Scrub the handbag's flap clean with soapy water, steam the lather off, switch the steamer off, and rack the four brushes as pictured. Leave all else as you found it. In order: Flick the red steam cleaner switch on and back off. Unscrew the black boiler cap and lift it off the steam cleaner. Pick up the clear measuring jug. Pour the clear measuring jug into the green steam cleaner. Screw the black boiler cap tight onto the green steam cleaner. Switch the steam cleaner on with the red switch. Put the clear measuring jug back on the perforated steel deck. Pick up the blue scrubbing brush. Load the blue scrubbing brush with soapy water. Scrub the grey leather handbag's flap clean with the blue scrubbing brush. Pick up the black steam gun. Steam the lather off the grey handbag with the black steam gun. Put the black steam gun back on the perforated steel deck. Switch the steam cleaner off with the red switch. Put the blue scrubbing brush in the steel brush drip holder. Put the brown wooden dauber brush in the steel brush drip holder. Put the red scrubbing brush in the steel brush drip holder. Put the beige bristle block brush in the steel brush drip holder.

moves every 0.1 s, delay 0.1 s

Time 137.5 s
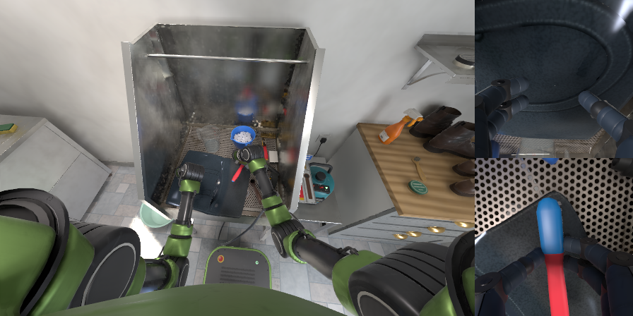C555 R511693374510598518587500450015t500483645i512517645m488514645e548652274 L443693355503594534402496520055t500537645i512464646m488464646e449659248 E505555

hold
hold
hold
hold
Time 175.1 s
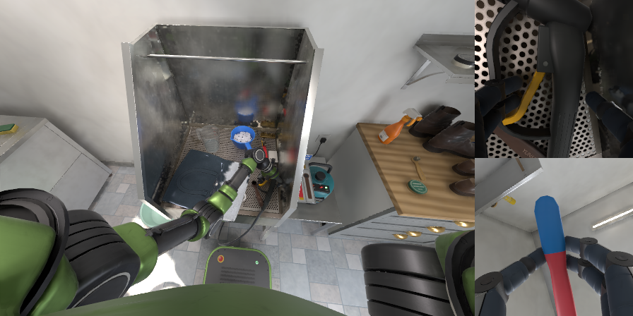C555 R673679252516422560406468484013t500486644i512517646m488515646e615638225 L549702351518598498589483457071t500545645i512458647m488456647e474647289 E505555

Lt500501500
Li500496500
hold
hold
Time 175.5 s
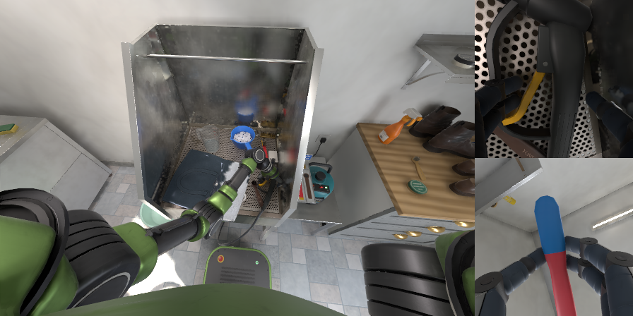C555 R673679252516422560406468484013t500486644i512517646m488515646e615638225 L549702351518598498589483458071t500545645i512458647m488456646e474647289 E505555

Li500495500
hold
Lt500495500i500504500
Li500505500
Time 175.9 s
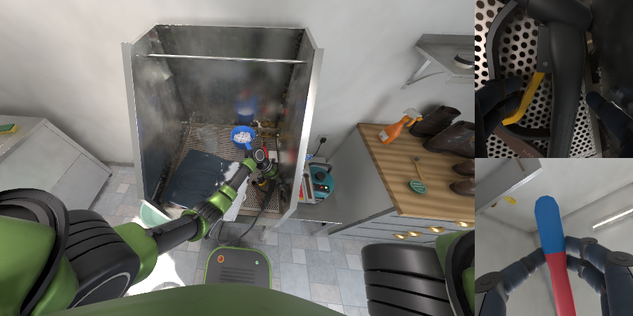C555 R673679252516422560406468484013t500486644i512517646m488515646e615638225 L549702351518598498589483458071t500545645i512457647m488456646e474647289 E505555

Lt500495500
Lt500495500i500505500
Lt500495500i500505500
Lt500495500i500505500
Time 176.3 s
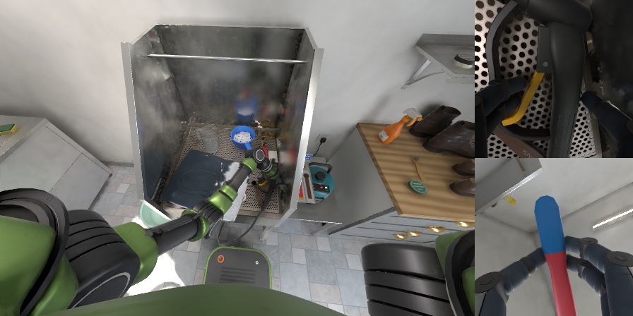C555 R673679252516422560406468484013t500486644i512517646m488515646e615638225 L549702351517599498589484458061t500538645i512464647m488456646e474647289 E505555

Lt500495500i500505500
Lt500494499i500504499m500505500
Lt500482496i500514497m500515499
Lt500471491i500522495m500525497
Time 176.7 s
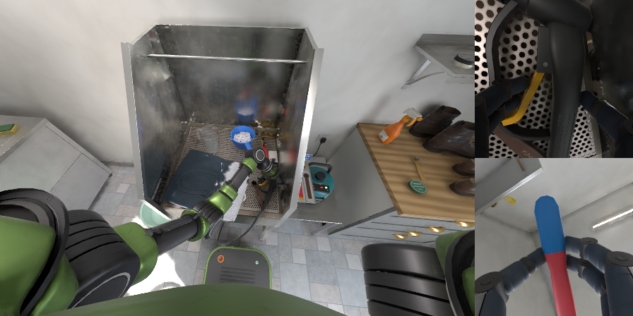C555 R673679252516422560406468484013t500486644i512517646m488515646e615638225 L549702351517599498589484458058t500536645i512465647m488456646e474647289 E505555

L498497498t500469489i500524494m500527496
L498486498t500468489i500525494m500526496
R498498499 L498474499i500524494
L499466500t500472490i500525493
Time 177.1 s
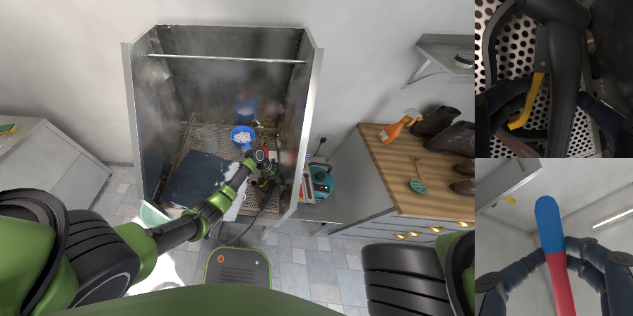C555 R673679252516422560406468484013t500486644i512517646m488515646e615638225 L549700350517598497589483458048t500530644i512468646m488462646e473648288 E505555

L494465500497498494500i500526493m500524495
L484468501493496485500
L477472503490492475500
L478474504488490469500
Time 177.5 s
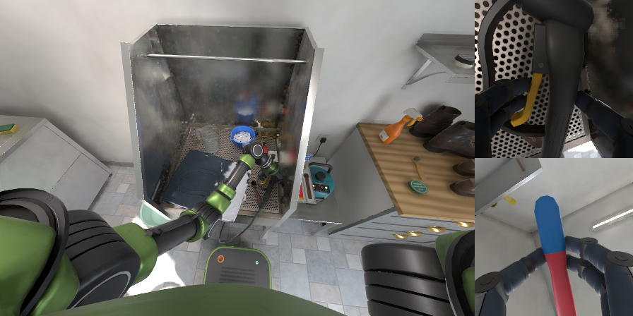C555 R673679251516422560406468484013t500486644i512517646m488515646e615637225 L545689351531595493587469462047t500530644i512468646m488463647e469649287 E505555

L485473505488487467500
L493471505488485467500
L498468506489483467500
L499466507489482467500
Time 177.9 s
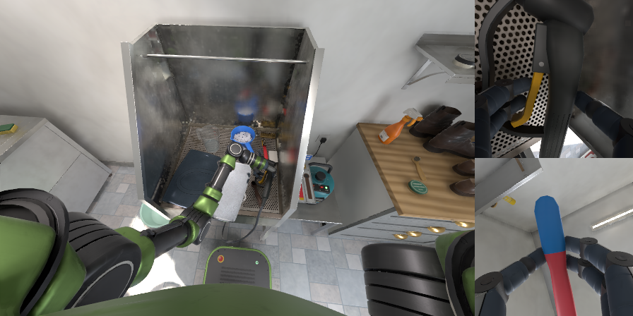C555 R673679251516422560406468484013t500486644i512517646m488515646e615638224 L543681352561579489576438478046t500529644i512468646m488463647e461653282 E505555

L498463508489481467500
L496461508488481467500
L494459507487481467500
L493458507487481468500
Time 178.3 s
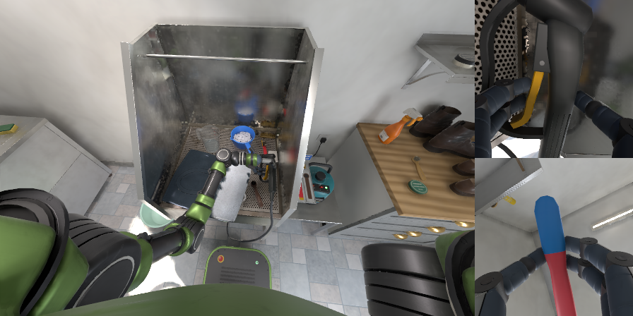C555 R673679251516422560406468484013t500486644i512517646m488515646e615638225 L543666356588547498547412503046t500529644i512468646m488463646e457655275 E505555

L494464506489483473500
L496477503492489482500
hold
hold
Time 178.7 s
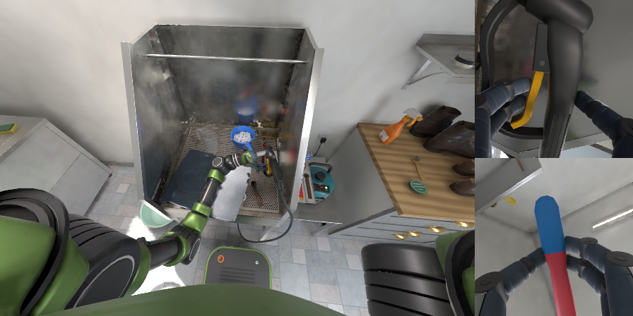C555 R673679252516422560406468484013t500486644i512517646m488515646e615638225 L542657358596527508525405516046t500529644i512468646m488463646e455657269 E505555

hold
hold
Lt500474491
L498499499499500498500
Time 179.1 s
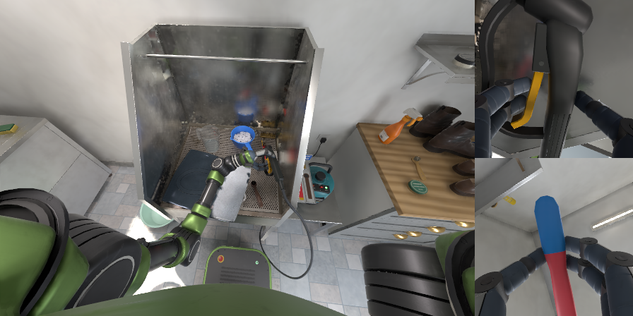C555 R673679252516422560406468484013t500486644i512517646m488515646e615638225 L542657358596525508524404517046t500529644i512468646m488463646e455657269 E505555

hold
L498498499499499498500
L499498499
hold
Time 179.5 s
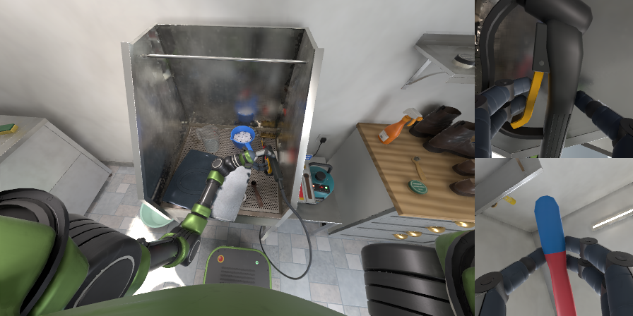C555 R673679251516422560406468484013t500486644i512517646m488515646e615638225 L542657358597525508523404517046t500529644i512468646m488463646e455657269 E505555

hold
hold
hold
hold
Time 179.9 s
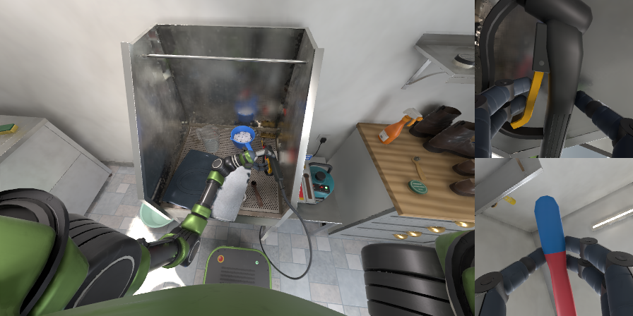C555 R673679252516422560406468484013t500486644i512517646m488515646e615638225 L542657358597525509523404518046t500529644i512468646m488463646e455657269 E505555

hold
hold
hold
hold
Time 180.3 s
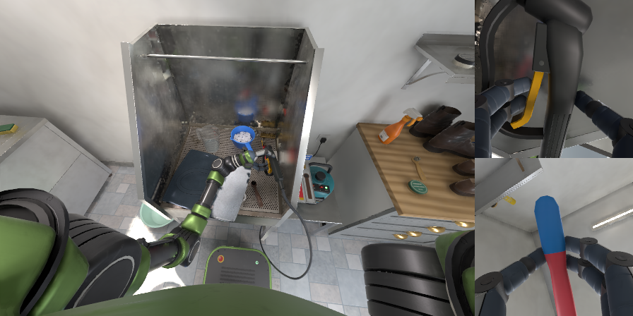C555 R673679252516422560406468484013t500486644i512517646m488515646e615638225 L542657358597525509523404518046t500529644i512468646m488463646e455657269 E505555

hold
hold
hold
hold
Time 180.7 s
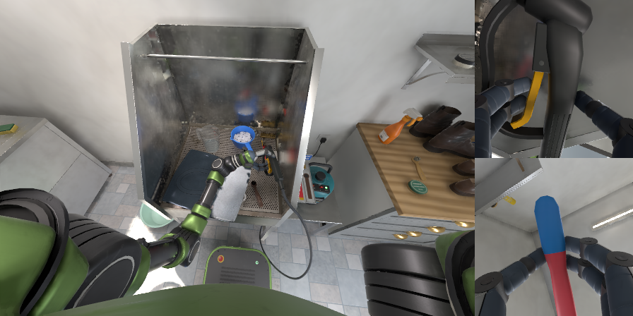C555 R673679252516422560406468484013t500486644i512517646m488515646e615638225 L542657358597525509523404517046t500529644i512468646m488463646e455657269 E505555

hold
hold
hold
hold
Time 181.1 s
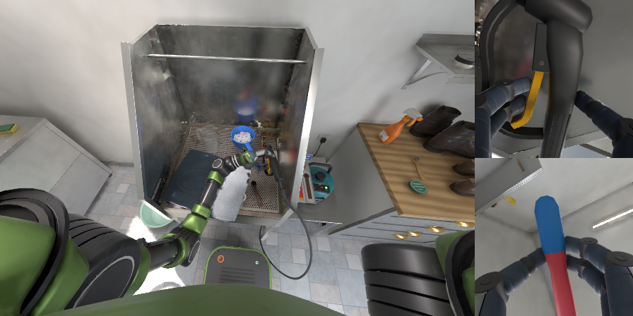C555 R673679252516422560406468484013t500486644i512517646m488515646e615638225 L542657358597525509523404517046t500529644i512468646m488463646e455657269 E505555

hold
hold
Lt500475492m500523494
hold
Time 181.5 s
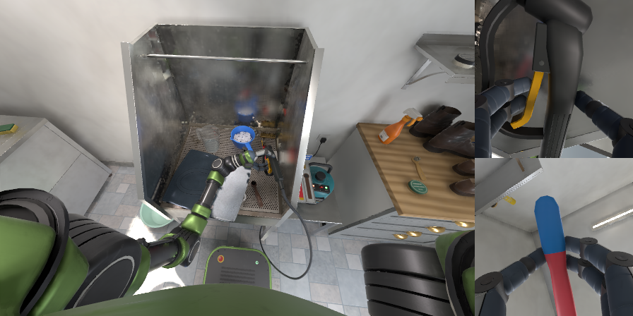C555 R673679252516422560406468484013t500486644i512517646m488515646e615638225 L542657358597525509523404517046t500529644i512468646m488463646e455657269 E505555

hold
hold
hold
hold
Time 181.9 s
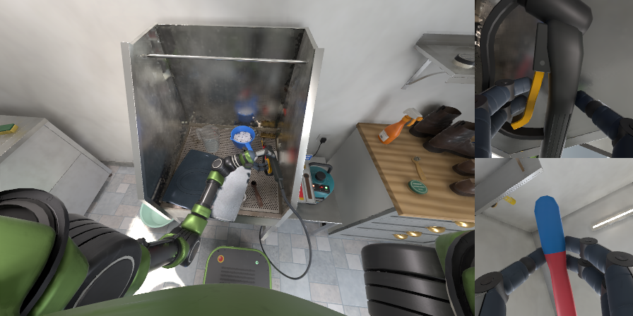C555 R673679252516422560406468484013t500486644i512517646m488515646e615638225 L542657358597525509523404517046t500530644i512469646m488464646e455657269 E505555

hold
hold
hold
L497498500495501502500
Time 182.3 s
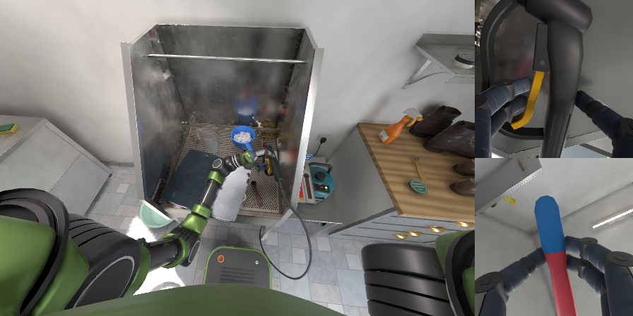C555 R673679252516422560406468484013t500486644i512517646m488515646e615638225 L542657358597525509523404517046t500530644i512469646m488464646e455657269 E505555

L495499499492502505500
L493498492492502505500
L493499484
L492499477
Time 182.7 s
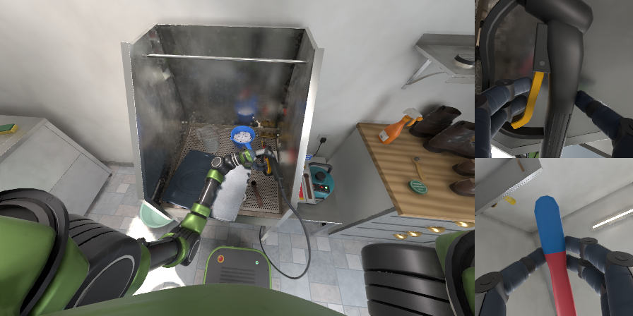C555 R673679251516422560406468484013t500486644i512517646m488515646e615638225 L541657357595531505529407523046t500530644i512469646m488464646e454657267 E505555

L492498474
L492499474
L493499474
L493499475
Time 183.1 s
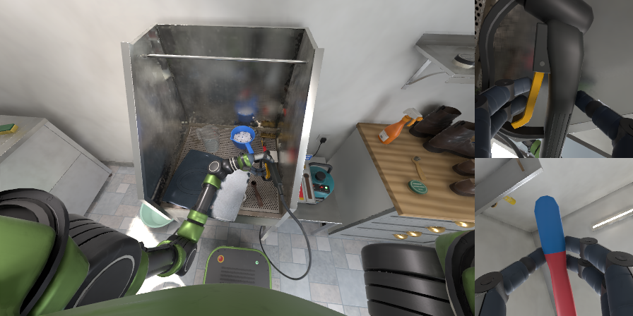C555 R673679252516422560406468484013t500486644i512517646m488515646e615638225 L538657348595531505529407524046t500530644i512469646m488464646e451658260 E505555

L492499474
L492498474
L492498474
L492499474
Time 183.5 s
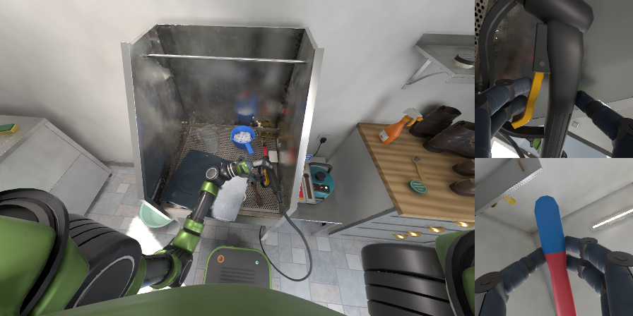C555 R673679252516422560406468484013t500486644i512517646m488515646e615638225 L536657340595531505529407524046t500530644i512469646m488464646e448659252 E505555

Rt500517492m500486494 L492499475
L493499475
L493499475499499499500
L493499474
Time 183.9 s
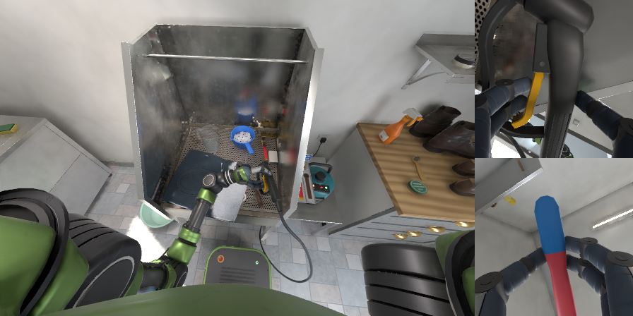C555 R673679252516422560406468484013t500486644i512517646m488515646e615638225 L534657332595531505529407524046t500530644i512469646m488464646e445658244 E505555

L493499473499498499500
L494499473499498498500
L494499474499498498500
L494499474499498498500
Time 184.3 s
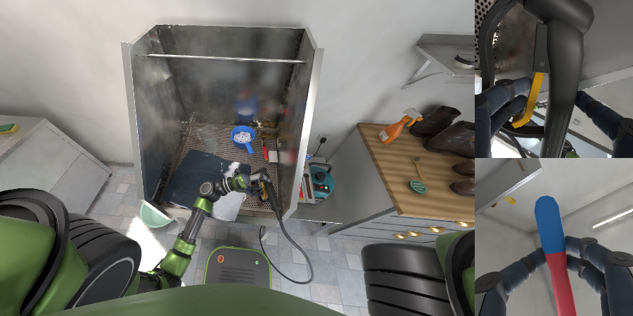C555 R673679252516422560406468484013t500486644i512517646m488515646e615638225 L533657324595531507529407525046t500530644i512469646m488464646e441657235 E505555

L494499474499498499500
L494499474499498499500
L493498474500498499500
L493499474499497499500
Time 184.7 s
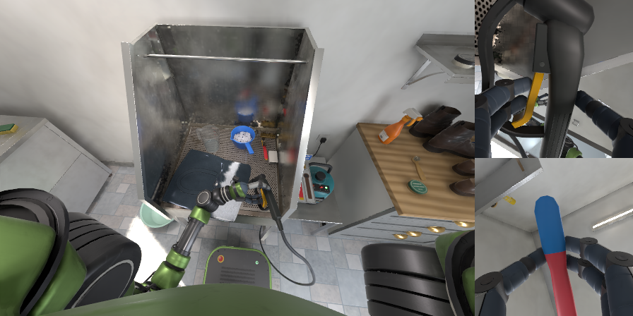C555 R673679252516422560406468484013t500486644i512517646m488515646e615638225 L531657315594531510528408526046t500530644i512469646m488464646e437654227 E505555

L493499474
L494498474497497499500
L494498475495498499500
L494497475493497500500
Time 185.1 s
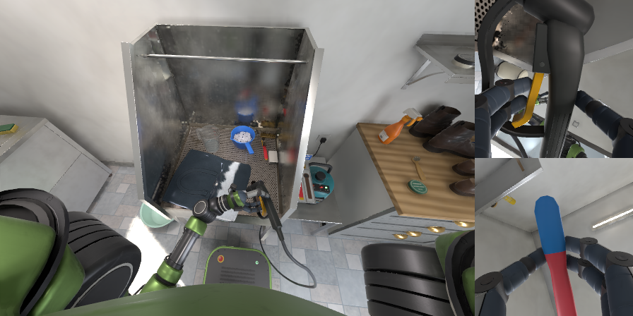C555 R673679252516422560406468484013t500486644i512517646m488515646e615638225 L529657306594532512528408528046t500530644i512469646m488464646e431651219 E505555

L494497475492497501500
L494496475491497502500
L494496475490498502500
L494496475490498501500
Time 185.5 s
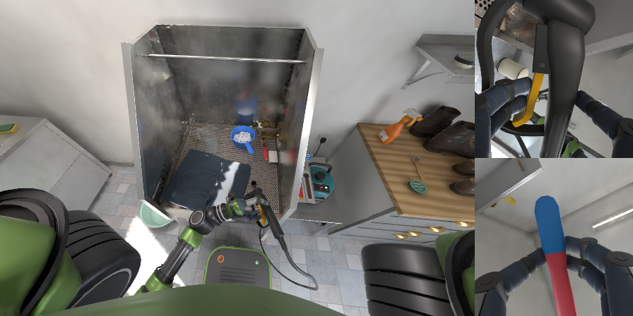C555 R673679252516422560406468484013t500486644i512517646m488515646e615638225 L527657298592536512530412537046t500530644i512469646m488464646e423646213 E505555

L494497476491498501500
L495497483493498500500
L497498491
hold
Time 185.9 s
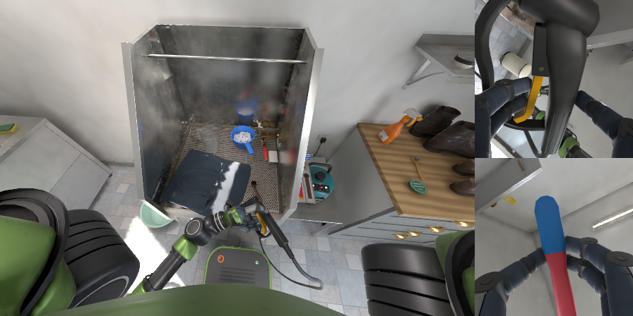C555 R673679252516422560406468484013t500486644i512517646m488515646e615638225 L526656292591539511531416544046t500530644i512469646m488464646e415642211 E505555

hold
hold
hold
hold
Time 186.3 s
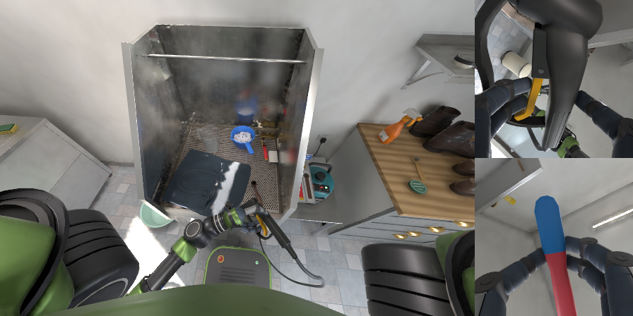C555 R673679252516422560406468484013t500486644i512517646m488515646e615638225 L526656292591539511531416545047t500530645i512469646m488464646e415642211 E505555

hold
hold
L499499501
hold
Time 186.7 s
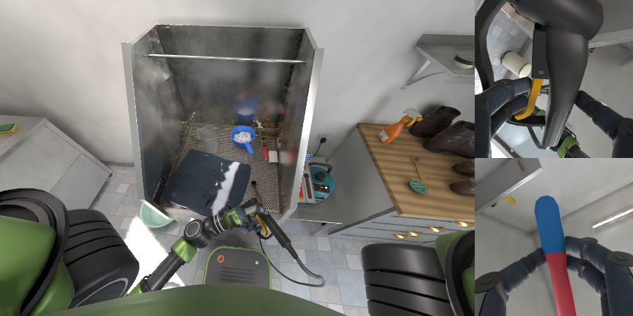C555 R673679252516422560406468484013t500486644i512517646m488515646e615638225 L526656292591539511530416545047t500530645i512469646m488464646e415642211 E505555

hold
hold
hold
hold
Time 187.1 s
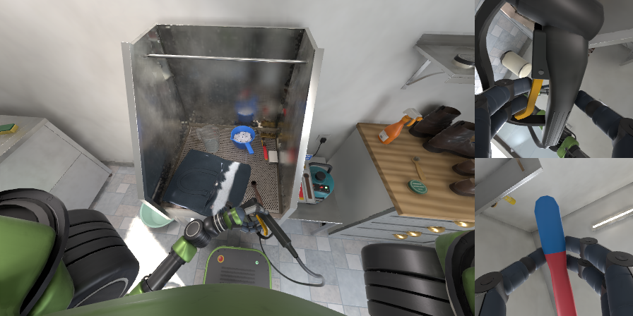C555 R673679252516422560406468484013t500486644i512517646m488515646e615638225 L526656292591539511530416545047t500530645i512469646m488464646e415642211 E505555

hold
hold
hold
hold
